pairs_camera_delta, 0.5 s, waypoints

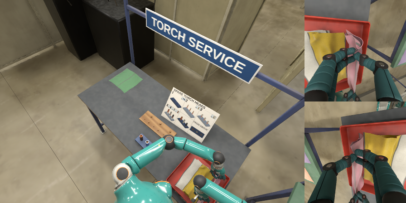R 315 606 1036, 25 74 63, -66 -34 66, 0, tips 0 -5 142, 12 7 144, -12 6 144. L 440 505 1108, 24 75 62, 66 34 -67, 0, tips 0 5 142, 12 -7 145, -12 -6 144. Base. Camera 2166, 0 -58 -82

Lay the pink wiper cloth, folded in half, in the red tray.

R: position x=-23 y=+3 z=+44 rotation rx=+2.6 ry=-1.8 rz=+1.3 grip=+1 thumb thumb_x=+0 thumb_y=+16 thumb_z=-9 index index_x=+0 index_y=-13 index_z=-6 middle middle_x=+0 middle_y=-14 middle_z=-6 | L: position x=-24 y=+3 z=+43 rotation rx=+1.8 ry=-1.9 rz=+1.2 thumb thumb_x=+0 thumb_y=-15 thumb_z=-8 index index_x=+0 index_y=+15 index_z=-7 middle middle_x=+0 middle_y=+13 middle_z=-6
